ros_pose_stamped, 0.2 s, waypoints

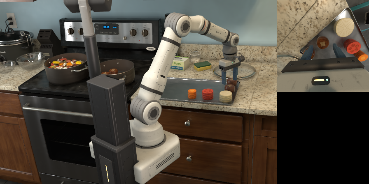R 603 -94 76, -1 0 -100, -97 22 1, 69. Base. Camera -996 -1084 923, 62 66 -43, 69 -71 -10
pose: {position: {x: 0.6031, y: -0.0944, z: 0.0760}, orientation: {x: 0.623, y: -0.782, z: -0.005, w: 0.003}}
gripper: {position: 0.0687}
base: {forward: 0.0000, left: 0.0000, turn_left: 0.000}

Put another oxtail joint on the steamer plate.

pose: {position: {x: 0.6023, y: -0.0949, z: 0.0597}, orientation: {x: 0.623, y: -0.782, z: -0.005, w: 0.003}}
base: {forward: 0.0003, left: 0.0000, turn_left: 0.000}
